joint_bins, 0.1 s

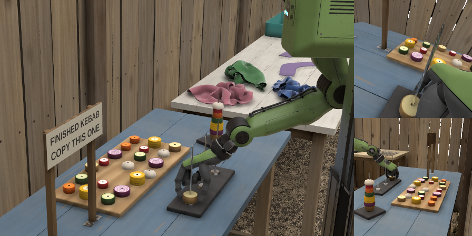R joints -30 4 100 -29 36, 312 -164 37, 15 31 -94, 90 -44 0, 29, tips 15 17 125, 15 77 125, 6 44 64, -10 42 57. Torso joints 926. Base. Camera 485 1280 802, -8 -93 -35, -100 8 3

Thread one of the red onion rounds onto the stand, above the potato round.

127 128 131 126 128 92 128 125 128 128 131 128 128 129 130 128 128 129 128 128 128 128
